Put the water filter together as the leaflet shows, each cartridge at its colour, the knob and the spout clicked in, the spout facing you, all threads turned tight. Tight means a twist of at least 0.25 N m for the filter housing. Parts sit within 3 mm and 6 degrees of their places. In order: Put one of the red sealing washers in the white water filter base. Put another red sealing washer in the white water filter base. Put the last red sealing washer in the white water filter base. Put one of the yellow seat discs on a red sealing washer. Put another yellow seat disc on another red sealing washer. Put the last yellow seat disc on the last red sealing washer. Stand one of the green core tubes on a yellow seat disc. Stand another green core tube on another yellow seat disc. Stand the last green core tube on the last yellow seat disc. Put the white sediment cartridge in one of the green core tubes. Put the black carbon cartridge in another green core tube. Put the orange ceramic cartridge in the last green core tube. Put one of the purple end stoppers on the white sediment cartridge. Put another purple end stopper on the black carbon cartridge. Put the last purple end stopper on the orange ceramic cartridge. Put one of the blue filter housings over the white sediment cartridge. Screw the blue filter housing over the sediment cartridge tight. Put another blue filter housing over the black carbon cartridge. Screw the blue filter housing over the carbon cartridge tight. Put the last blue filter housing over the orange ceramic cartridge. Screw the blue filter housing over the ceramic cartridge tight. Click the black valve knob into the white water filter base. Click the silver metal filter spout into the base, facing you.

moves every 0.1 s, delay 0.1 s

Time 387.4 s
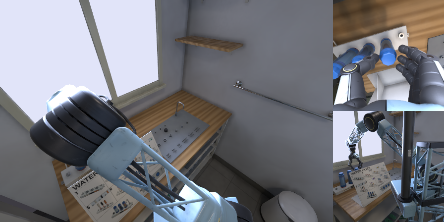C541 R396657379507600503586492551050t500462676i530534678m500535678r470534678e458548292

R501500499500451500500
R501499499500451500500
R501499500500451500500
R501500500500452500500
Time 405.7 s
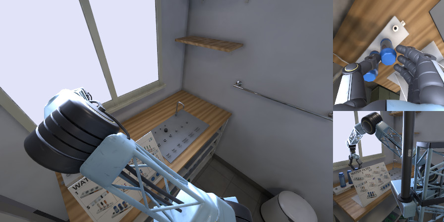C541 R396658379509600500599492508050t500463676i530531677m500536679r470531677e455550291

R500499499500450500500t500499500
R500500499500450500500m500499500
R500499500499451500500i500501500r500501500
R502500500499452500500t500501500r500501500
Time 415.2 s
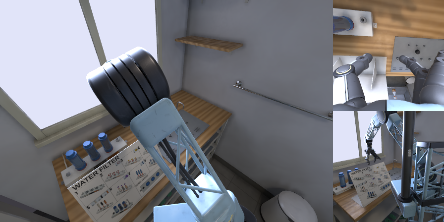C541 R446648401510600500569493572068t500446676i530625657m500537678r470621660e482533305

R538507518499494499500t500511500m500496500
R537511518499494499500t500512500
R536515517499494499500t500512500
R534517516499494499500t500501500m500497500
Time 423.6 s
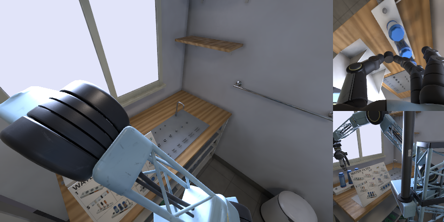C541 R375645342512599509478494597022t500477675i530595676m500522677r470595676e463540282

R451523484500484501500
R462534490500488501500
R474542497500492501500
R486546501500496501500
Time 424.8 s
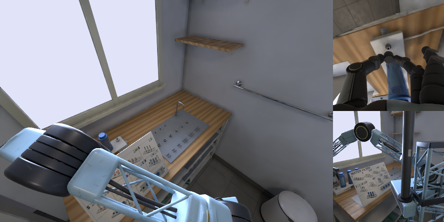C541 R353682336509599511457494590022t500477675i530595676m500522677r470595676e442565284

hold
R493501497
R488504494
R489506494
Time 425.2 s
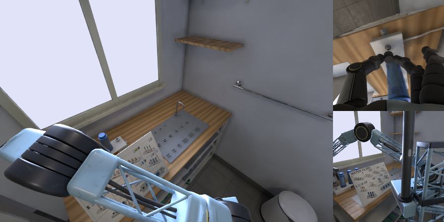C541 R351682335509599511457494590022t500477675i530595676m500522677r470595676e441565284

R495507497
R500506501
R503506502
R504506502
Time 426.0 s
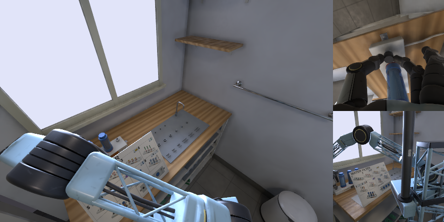C541 R350688335509599511457494590022t500477675i530595676m500522677r470595676e439569284

R500501500
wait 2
R500503500
R500506500
R500510500
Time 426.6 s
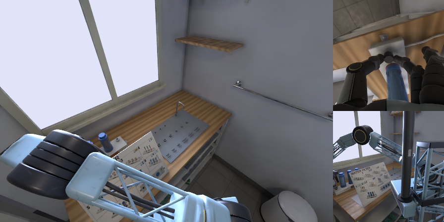C541 R350689335509599511457494590022t500477675i530595676m500522677r470595676e438570284

R500515500
R500517500
R500519500
hold
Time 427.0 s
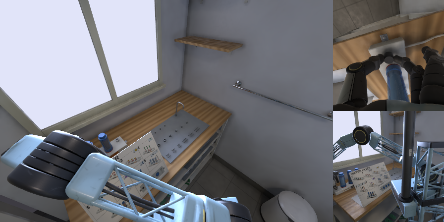C540 R349690335509599512457493590021t500478674i530595676m500523676r470595676e437571285

hold
hold
R500512501
R500507501
R500503501
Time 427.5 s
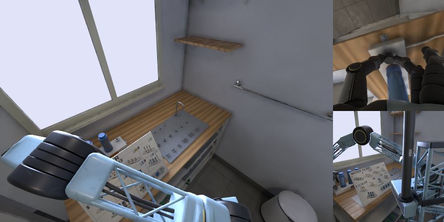C540 R350690335509599512457493590021t500478674i530595676m500523676r470595676e438571284

R500499500
R500498500
hold
hold
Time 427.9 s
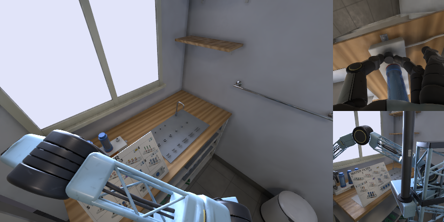C541 R350690335509599511457494590022t500478674i530595676m500523677r470595676e438570284

Rt500515494m500473491
Rt500501500m500499500
Rt500501500
R500499500
R500498500
R500497500
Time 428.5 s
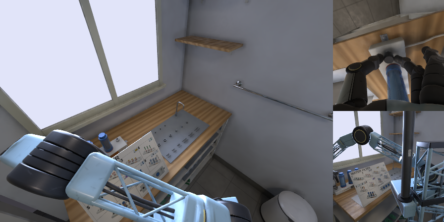C541 R350689334509599511457494590026t500475675i530595676m500525678r470595676e438570284

R500496500m500496499
R500496500t500504499m500495499
R500496500t500504498
Rt500505498m500494499
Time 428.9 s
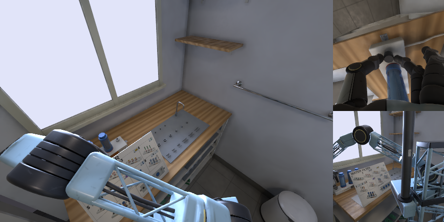C541 R350688334509599511457494590026t500475675i530595676m500524678r470595676e439570284

Rt500505498m500494498
Rt500505498m500494498
Rt500505498
Rt500501498m500498498
Rt500496499i500505497m500503498r500505497
Rt500492500i500516491m500506499r500516491
Rt500490501i500520488m500507500r500520488
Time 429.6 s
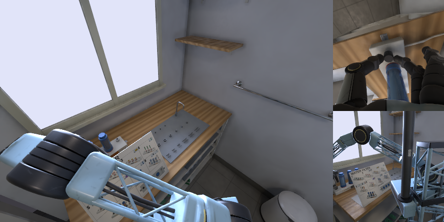C541 R350688334509599511457494590028t500474674i530600673m500525676r470600674e439570284

Ri500519488m500506502r500518489
Rt500495502i500515489r500512492
R501497500t500498501r500509493
R501492500i500506495r500508494
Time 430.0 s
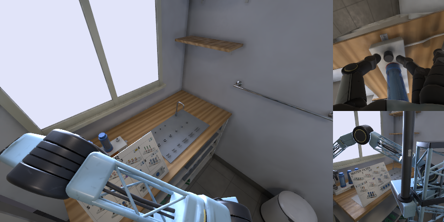C541 R350688334509599511457494590042t500466675i530620661m500531678r470617663e439570284

R500485500
R500477500i500502498
R500475500
R501479500
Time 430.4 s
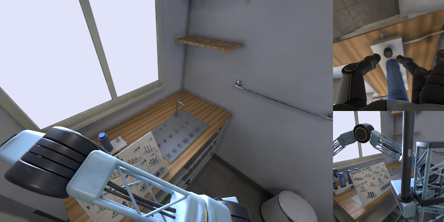C541 R350680335509599511457494590042t500466676i530624657m500532678r470624657e441566284

R501488500
hold
hold
hold
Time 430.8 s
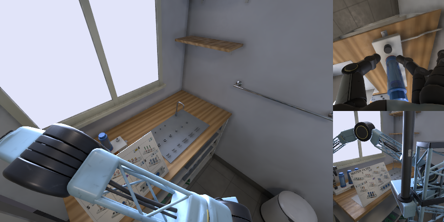C541 R350677334509599511457494590042t500466676i530624657m500532678r470624657e442565284

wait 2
R500494500t500503500m500497500
R500488500t500504500m500495500
R500477500t500504500m500495500r500500499
R501469501t500504500m500496500
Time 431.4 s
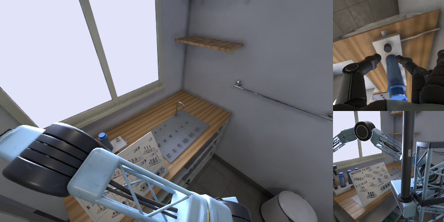C541 R350674334509599511457494590037t500469676i530624657m500528678r470624657e442564284

R501460501i500499502m500496499r500499500e508488496
R503455503t500500501i500501500m500499500r500501499
R509457509500502499500t500501500m500498500
R517462520500505499500t500502499i500496503m500496499r500499502
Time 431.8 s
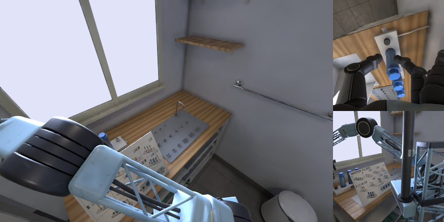C540 R351657335509599511457494590031t500471676i530625657m500525678r470624657e446559283

R526469532500507499500t500501500i500499500m500501500r500501500
R534474539500509499500t500501500
R541480545500510499500
R544484549500511499500i500502499
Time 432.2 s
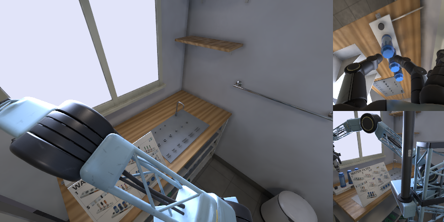C541 R365644350511599510468494595030t500472676i530624657m500525678r470625657e455550288

R546488550501512498500
R547490550501512498500
R547494549500512498500
R548495550500512498500
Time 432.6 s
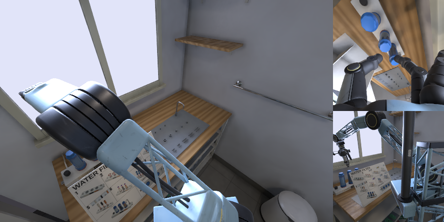C541 R382641368514599509482494598030t500472676i530625657m500526678r470625657e460546293

R549498549500512498500
R549499547501512498500e511496516
R551498547501512498500e511498516
R551499546500512498500e511499519
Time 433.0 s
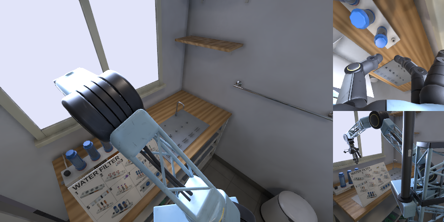C541 R402640387518598506500494600030t500472676i530625657m500526678r470625657e466544301

R551500547500512499500e512501522
R551500546500511499500
R552500545500511498500
R553499545500512498500
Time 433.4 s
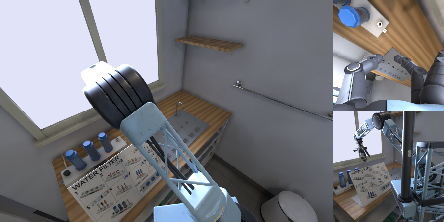C541 R423640405520598503516494599030t500472676i530625657m500526678r470625657e471544310

R553500545501512498500
R554500543500512499500
R554500542500512499500
R555500543500512499500
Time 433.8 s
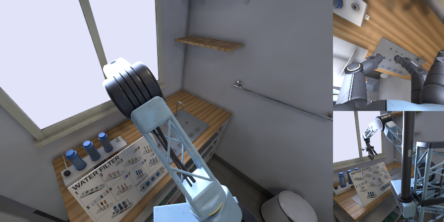C541 R448640425522597498534494594030t500472676i530625657m500526678r470625657e478547323

R555500541500512498500
R555500540500512498500
R556501540500511498500
R558503540500511499500e515518533
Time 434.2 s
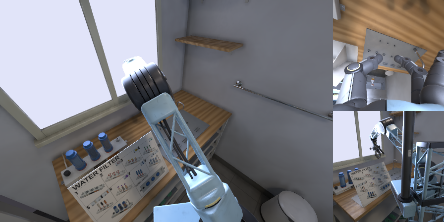C541 R471640441524597494550494587030t500472676i530625657m500526678r470625657e484552336

R557506539500512499500
R556509537500512499500
R556512537499511499500
R557515536499511499500
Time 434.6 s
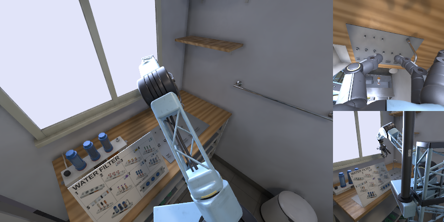C541 R491642455524597489562494578030t500472676i530625657m500526678r470625657e490559347

R556520535500511499500
R553523532500511499500
R546524527500509499500
R537523522500507499500
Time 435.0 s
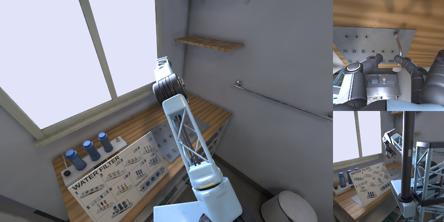C541 R515652469523596484574494567030t500472676i530625657m500526678r470625657e504575365

R523517514500504499500
R513512507500502500500
R505506503
hold
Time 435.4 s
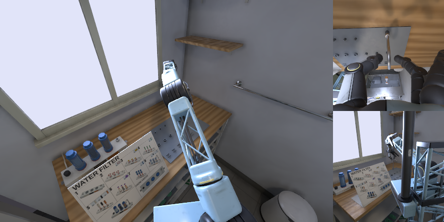C541 R522657473522596482577494564030t500472676i530625657m500526678r470625657e508581370

R500499500
hold
R500501500
R501505499500498500500
R501511498500495500500
